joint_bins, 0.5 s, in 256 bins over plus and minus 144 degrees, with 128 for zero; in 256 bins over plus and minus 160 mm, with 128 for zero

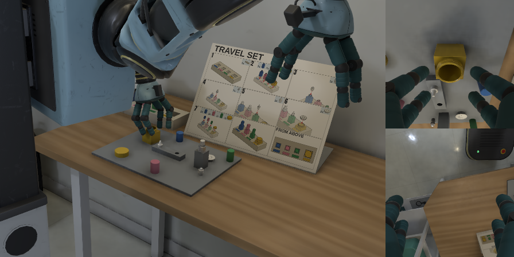R joints 50 130 -29 130 127 -94 -74, 259 -397 1137, 0 0 -100, 0 100 0, 112, tips 19 -66 131, 19 66 131, -19 66 131, -19 -66 131. L joints 71 59 -99 112 -100 56 59, 411 168 819, 3 -29 -96, 99 11 0, 50, tips 19 33 131, 19 -33 131, -19 -33 131, -19 33 131. Torso joints 708. Base. Camera -348 -750 1350, 64 65 -41, 73 -68 6

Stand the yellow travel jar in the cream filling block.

128 128 128 128 128 128 128 255 128 128 128 128 128 128 128 128 128 128 128 128 128 128 128 128 128 128 128 102 128 124 128 128 132 128 128 132 128 128 124 128 128 128 128 128
